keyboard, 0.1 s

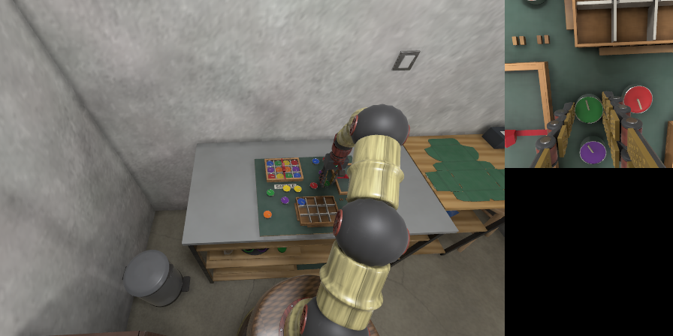R 365 904 655, 0 100 0, -100 0 -5, 35. Base. Camera 943, 0 77 63, 100 0 0

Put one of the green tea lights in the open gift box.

> a1 r11 s1 x3
